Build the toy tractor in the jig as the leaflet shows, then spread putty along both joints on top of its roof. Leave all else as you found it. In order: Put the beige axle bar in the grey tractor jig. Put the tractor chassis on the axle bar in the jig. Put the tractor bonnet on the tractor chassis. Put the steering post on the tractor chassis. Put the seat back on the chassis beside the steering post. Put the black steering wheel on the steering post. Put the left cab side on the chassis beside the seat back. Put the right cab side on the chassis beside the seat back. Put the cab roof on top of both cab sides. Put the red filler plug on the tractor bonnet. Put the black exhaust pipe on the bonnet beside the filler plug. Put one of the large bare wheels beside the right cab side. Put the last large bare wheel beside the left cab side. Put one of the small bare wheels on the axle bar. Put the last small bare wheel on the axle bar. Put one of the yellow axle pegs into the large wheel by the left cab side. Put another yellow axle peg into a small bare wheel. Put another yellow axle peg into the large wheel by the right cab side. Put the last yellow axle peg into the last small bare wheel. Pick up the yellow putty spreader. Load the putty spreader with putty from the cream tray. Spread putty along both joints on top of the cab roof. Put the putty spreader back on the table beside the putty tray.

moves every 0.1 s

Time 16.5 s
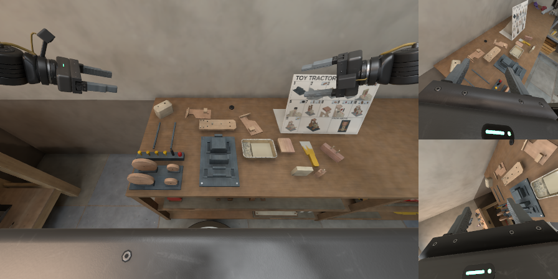C554 R573578364425550543543587475080e646567281 L419577365575550543550500413080e343537274 E500555

R500522500e500523500 L500522499e500522500
R500521500e500522501 L500521499e500522499
R500517500e499521502 L500517500e500521499
R500510500e500514502 L500510500e500514500
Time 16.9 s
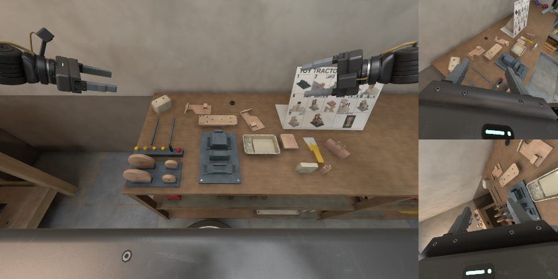C554 R573577364425550543543587475080e646567281 L419576364575550543550500413080e343536274 E500555

hold
hold
R500500499
hold
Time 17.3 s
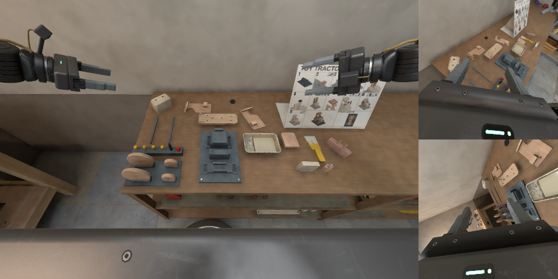C554 R573576364425550543543587475080e646566281 L419575365575550543550500413080e344536274 E500555

hold
R506506499502499497472
R514513497504498494500
R528524495507495489500
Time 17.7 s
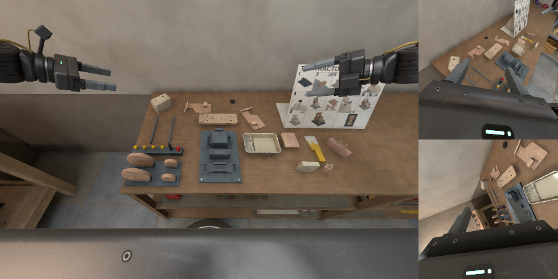C554 R576578364426552544547586477074e647566279 L419576364575550543550500413080e344536274 E500555

R540533493510493484500
R548539493512491481500
R550542492513490479500
R550543492512490479500
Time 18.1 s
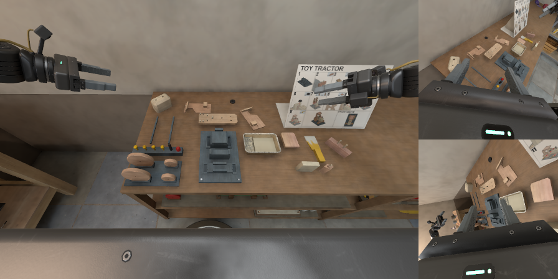C554 R593593361435562544568574497052e650564271 L419576365575550543550500413080e343536274 E500555

R551544491511489478500
R551543491510488478500
R551542492509487478500
R552543492509487478500
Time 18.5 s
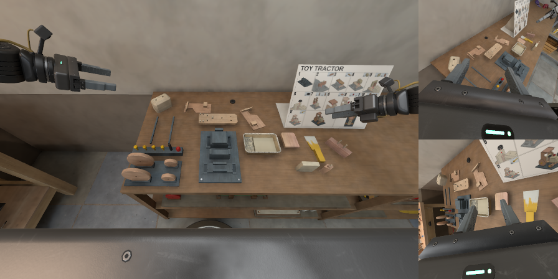C554 R614610357448573544585549519052e653563265 L419576365575550543550500413080e344536274 E500555

R551543491508486479500
R551542491507485478500
R550541491506485478500
R548540492505486480500
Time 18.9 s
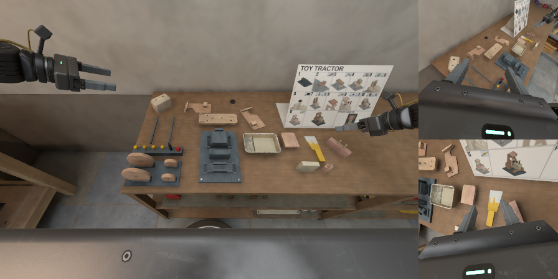C554 R634627354462582543589520540052e653564263 L419576365575550543550500413080e343536274 E500555

R543536493504487482500
R531528495503490487500
R519520496502494491500
R508515499
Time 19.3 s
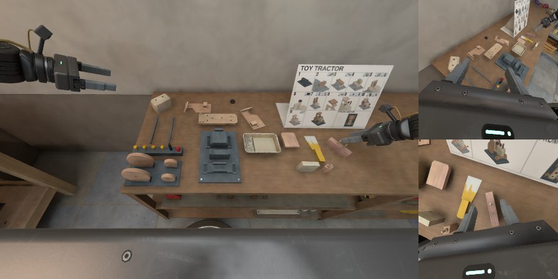C554 R647638352471586542585503553052e652566263 L419576364575550543550500413080e343536274 E500555

R503512499
R500508500
hold
hold
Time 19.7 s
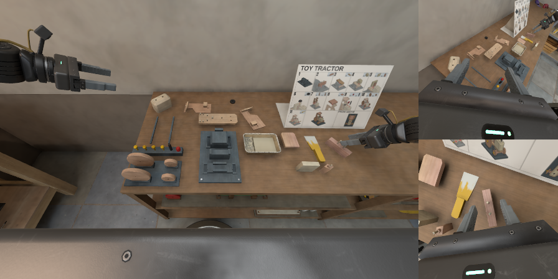C554 R648643351473587542584500554052e652567264 L419576365575550543550500413080e343536274 E500555

hold
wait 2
R499506500
R498512499
R498518499
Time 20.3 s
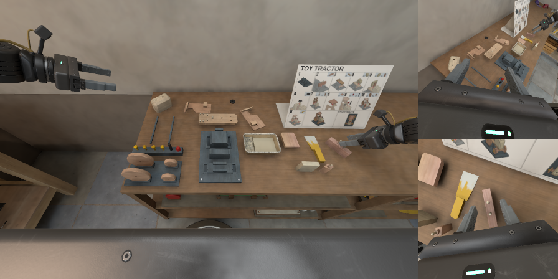C554 R648644351473587542584500553052e652568264 L419576365575550543550500413080e344536274 E500555

R499520499
R500520500
R500519499
R500514500500500499500
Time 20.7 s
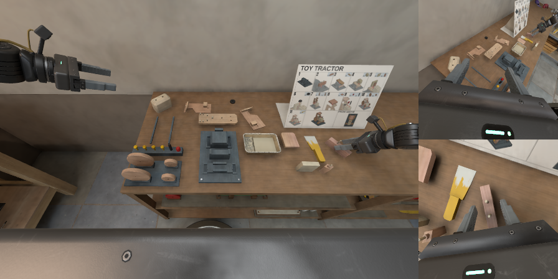C554 R648653351473586542585500553052e651571265 L419576365575550543550500413080e343536274 E500555

R500509500
R500504500
R500502499500500500460
R500500499500500500460
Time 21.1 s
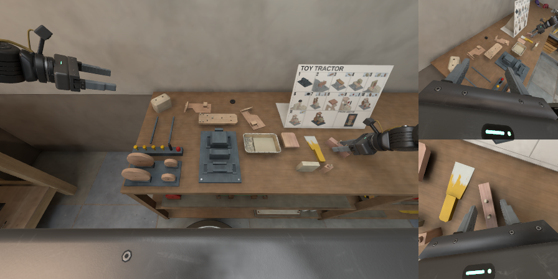C554 R648655351474587542584500554049e651572266 L419576365575550543550500413080e344536274 E500555

R500500500500500500460
hold
hold
hold
R500499500
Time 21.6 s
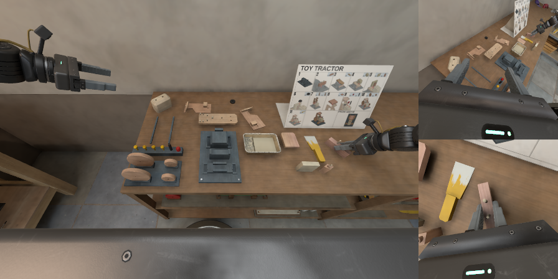C554 R648655351474587542584500554021e651572266 L419576365575550543550500413080e344536274 E500555

R500493500
R500485500
R500480500
R499481500500499501500
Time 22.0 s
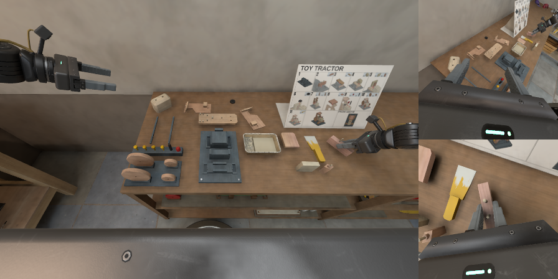C554 R648652351474587542585500553021e651570265 L419576364575550543550500413080e343536274 E500555

R495487504501497503500
R488494509503494505500
R475497519507488509500
R462495526509482512500
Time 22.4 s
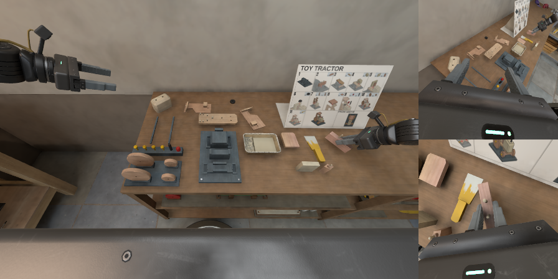C554 R643647355464583543579503561021e650571268 L419576365575550543550500413080e343536274 E500555

R450492531510477511500
R443490532510474506500
R439488529510472500500
R439485523509473495500
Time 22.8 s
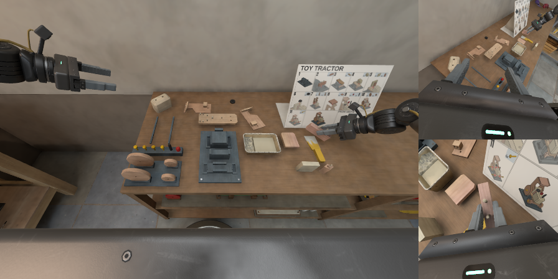C554 R621644367442573537554499584021e643575283 L419576364575550543550500413080e343536274 E500555

R437483515509475491500
R437482509508478488500
R437481503508481488500
R438480499508484489500
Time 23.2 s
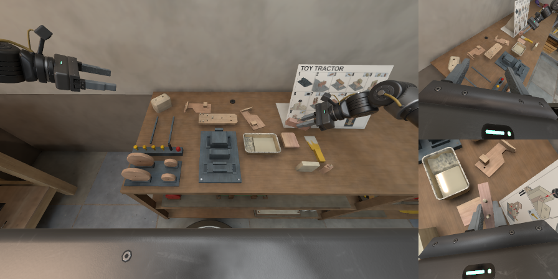C554 R596637372443578527523483596021e639573292 L419576365575550543550500413080e343536274 E500555

R437481493508486491500
R437482488508488493500
R439483483508491495500
R439484480507492497500
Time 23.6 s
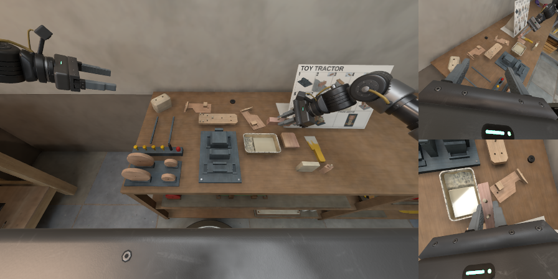C554 R571629368448581527504471595021e637573295 L419576365575550543550500413080e344536274 E500555

R439487476506494499500
R438489473506495500500
R440493470
R443497468502498501500e482508518
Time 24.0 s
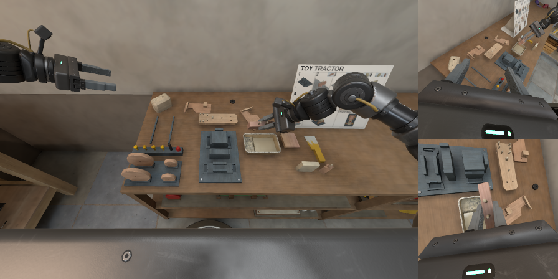C554 R547625357447579530498463593021e632576300 L419576365575550543550500413080e344536274 E500555

R444502464e478509521
R446506462499500501500
R448511459496501501500
R450517456492502500500
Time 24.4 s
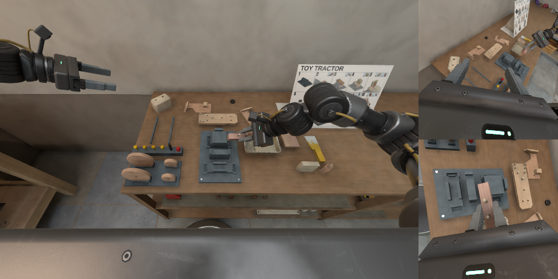C554 R525627342446579529498464593021e621580309 L419576365575550543550500413080e343536274 E500555

R455523456489502498500
R461524459487502497500e455506527
R473521468489501497500e466498521
R485515480492501498500e479497512
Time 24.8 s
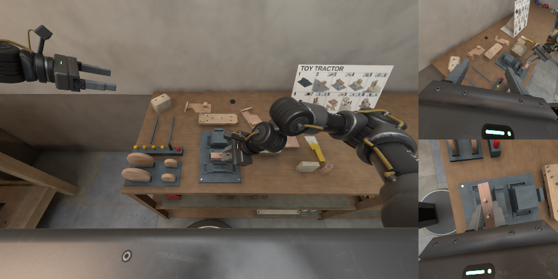C554 R509636326449584518500479598021e604584320 L419576365575550543550500413080e344536274 E500555

R495514491
R499516497
R501518499
R500515500500500500500
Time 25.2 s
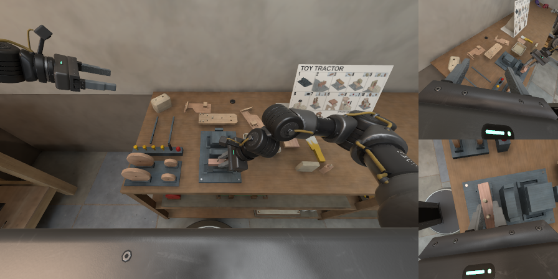C554 R507643324450585515500483598021e602587319 L419576365575550543550500413080e343536274 E500555

R500509500
hold
hold
hold
R500500499
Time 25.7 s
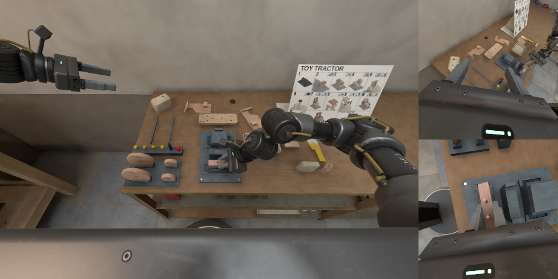C554 R507645324450585515500483598021e603589318 L419576365575550543550500413080e343536274 E500555

R500500499500501499500
R500502499
R500504499
R500505499
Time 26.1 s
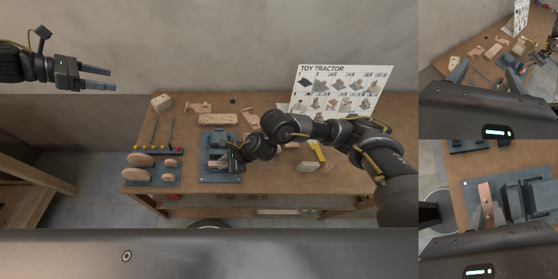C554 R507646324451586516501483598021e602590318 L419576365575550543550500413080e344536274 E500555

R500503498
R500501498498500500500
R500500499494500499500
R500501500490500498500
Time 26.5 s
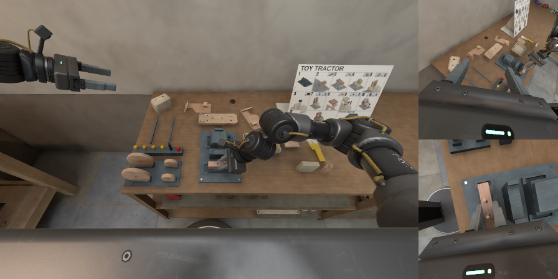C554 R507647324452587511501488599021e602590318 L419576364575550543550500413080e343536274 E500555

R499502501488501496500
R499503501489501496500
R498502500494500497500
R498502500498500500500
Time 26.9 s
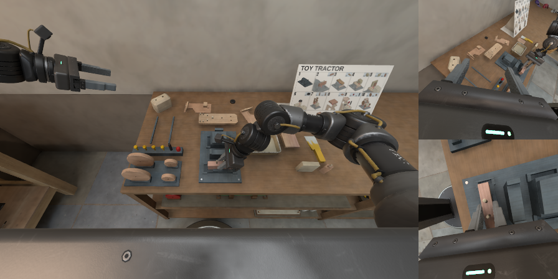C554 R507648324456590501501500600021e598587321 L419576364575550543550500413080e344536274 E500555

R499501499500500504500
R501501500500500506500
R501502500500500505500
R501505500
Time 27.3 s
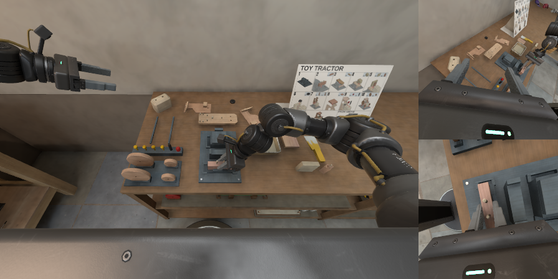C554 R507649324450587501501500600021e601590319 L419576365575550543550500413080e343536274 E500555

R500506500
R501506500
hold
R500500500
